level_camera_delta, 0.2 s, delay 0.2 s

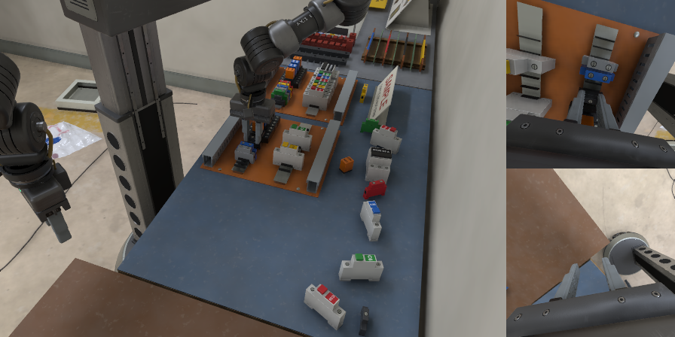R -338 539 459, 0 100 0, -68 0 73, 42. L 2 670 894, 0 100 0, -94 0 34, 23. Base. Camera 712, 0 66 75, 100 -1 0

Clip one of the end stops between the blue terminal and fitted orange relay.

L501518501500500500488 B500500500
